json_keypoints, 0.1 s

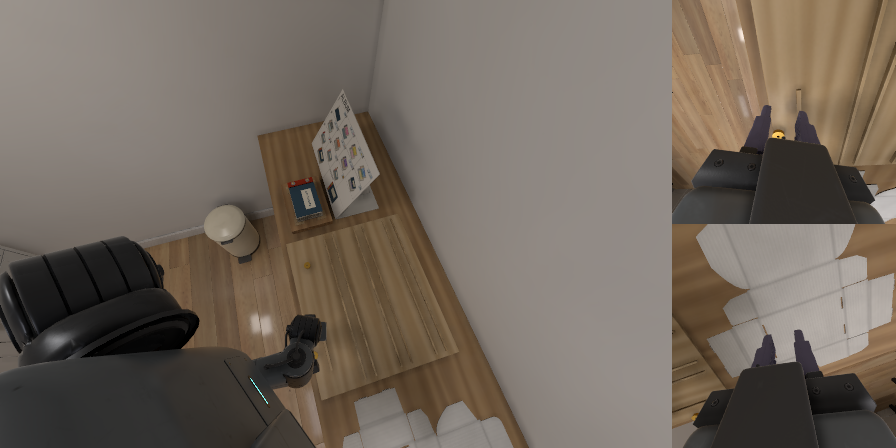R 139 -358 160, 3 -20 -98, -55 -82 15, 30. L 152 101 66, 0 0 -100, 74 -67 0, 36. Base. Head 47 66. Camera 201 43 942, 28 30 -91, 73 -68 0
{"right": {"points": [135.4, -333.8, 277.2, 152.9, -337.8, 156.0, 125.6, -378.5, 163.6]}, "left": {"points": [151.4, 100.6, 186.3, 172.7, 81.8, 66.3, 130.7, 119.6, 66.3]}, "base": [0.0, 0.0, 0.000], "head": [0.819, 1.152]}

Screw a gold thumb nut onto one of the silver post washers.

{"right": {"points": [135.4, -333.8, 277.3, 152.9, -337.7, 156.1, 125.6, -378.4, 163.6]}, "left": {"points": [121.5, 65.7, 181.3, 143.7, 48.1, 61.3, 98.6, 82.1, 61.3]}, "base": [0.1, 0.1, 0.000], "head": [0.818, 1.152]}
